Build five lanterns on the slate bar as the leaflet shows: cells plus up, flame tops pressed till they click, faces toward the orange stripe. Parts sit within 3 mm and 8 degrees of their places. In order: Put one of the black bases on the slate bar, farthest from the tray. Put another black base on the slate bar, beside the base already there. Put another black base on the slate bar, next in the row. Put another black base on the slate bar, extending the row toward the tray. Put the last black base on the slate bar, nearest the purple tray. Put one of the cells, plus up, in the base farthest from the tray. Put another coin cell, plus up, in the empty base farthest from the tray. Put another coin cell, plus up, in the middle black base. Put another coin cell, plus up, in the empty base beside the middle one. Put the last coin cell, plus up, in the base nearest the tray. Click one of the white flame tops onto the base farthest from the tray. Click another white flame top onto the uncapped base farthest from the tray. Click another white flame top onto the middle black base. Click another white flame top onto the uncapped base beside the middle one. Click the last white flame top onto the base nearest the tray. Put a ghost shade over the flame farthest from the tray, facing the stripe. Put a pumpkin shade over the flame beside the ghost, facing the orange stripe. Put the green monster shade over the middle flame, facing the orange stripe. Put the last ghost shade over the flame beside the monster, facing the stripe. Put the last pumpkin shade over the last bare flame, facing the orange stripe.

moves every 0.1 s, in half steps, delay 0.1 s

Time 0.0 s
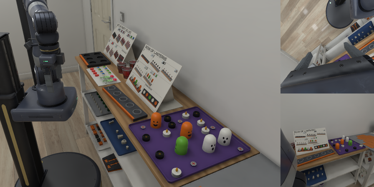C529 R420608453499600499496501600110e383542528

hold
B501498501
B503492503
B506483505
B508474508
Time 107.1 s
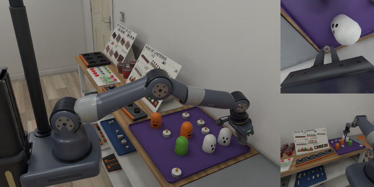C529 R618672457533594509472501596023e516597444

R423428511501496502500
R407452519
R399470525500496500500
R395484531500496500500
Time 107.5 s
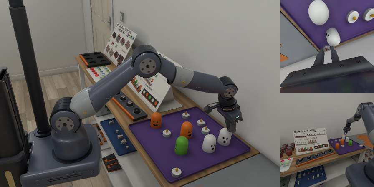C529 R602661460533594510470501595023e506579445

R395492536499496503500
R398500541499494503500
R400500547
R400498551500496500500
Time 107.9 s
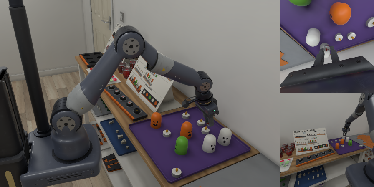C529 R579660469533594511466501594023e491564448

R404498554501494502500
R405500555501494502500
R406500559501496502500
R407500561500496500500
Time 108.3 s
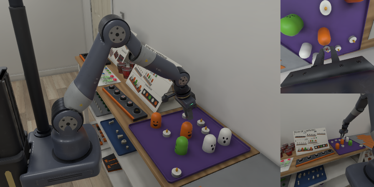C529 R556660483532594512462501593023e476554453

R408500563500494500500
R409500564501494502500
R411502564501496502500
R412504561501496502500
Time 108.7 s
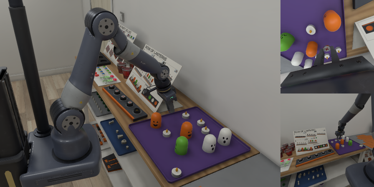C529 R537661497532594513459501591023e465550457

R408504563500494500500
R410504562500494500500
R409508560501496502500
R410512557501496502500
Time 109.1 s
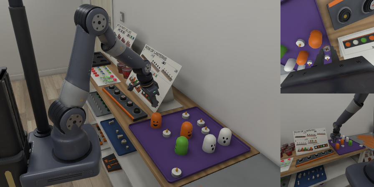C529 R520662509532594514456501590023e459548460

R414516551
R430518539
R451520526
R469520515
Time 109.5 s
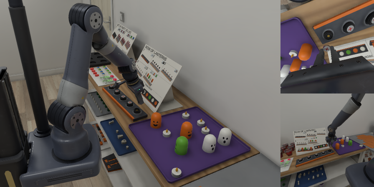C529 R502666520531594515455501589023e453549466

R485518505
R494514501
R500508500
R502504499
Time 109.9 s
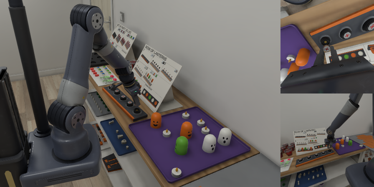C529 R500670522531594515455501589023e453549468

R501500497
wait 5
R501500497
hold
hold
R501498497
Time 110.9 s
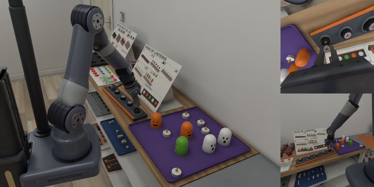C529 R500670521531594515455501589023e453550468

hold
R501500497
R501508497
R501518497
R502524499
R502526499
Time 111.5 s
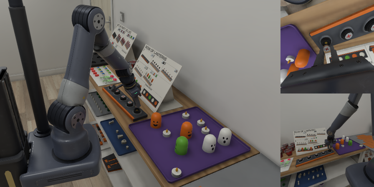C529 R501673521531594515455501589023e455551471

R499520498
R499512498
R499504498
hold
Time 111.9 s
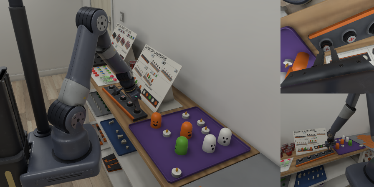C529 R501677521531594515455501589023e457553473

hold
R501500497500500500510
hold
hold
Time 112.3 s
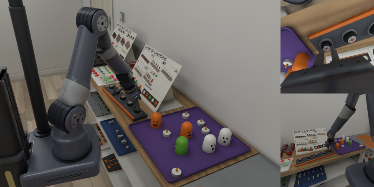C529 R501677521531594515455501589029e457553473

R499498498
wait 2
R501484497
R504468494
R516454479499500503500
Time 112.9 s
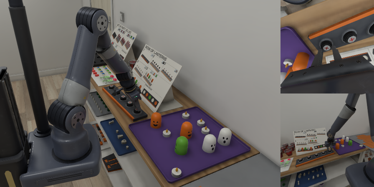C529 R501675521531594515455501589033e455551471

R531448463498500505521
R546454444495500509500
R557468430492500515500
R562484423491500518500
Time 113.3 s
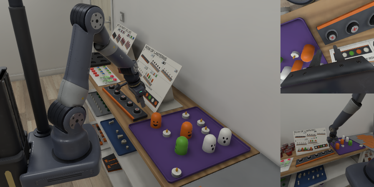C529 R508665512526596512455501589050e456548461

R562492423490500516500
R562496423490500516500
R562500423492500515500
R564504422490500516500
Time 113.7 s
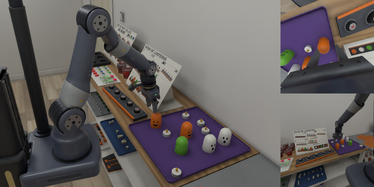C529 R522663495513599506455500589054e464550457

R561508425490500516500
R551522435493500512500
R540536449495500507500
R524540471
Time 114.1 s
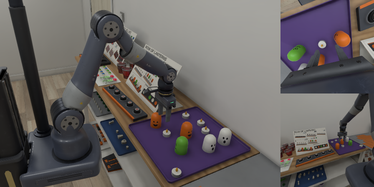C529 R533666481502600501455500589054e473553455

R509538487
R500530496500500500500
R497520499
R498512501
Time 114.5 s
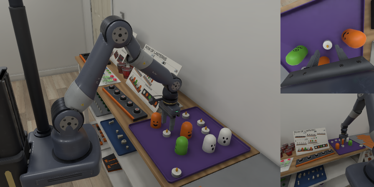C529 R537675478501600500454501589054e481558456

R497506499
R499502498
hold
hold
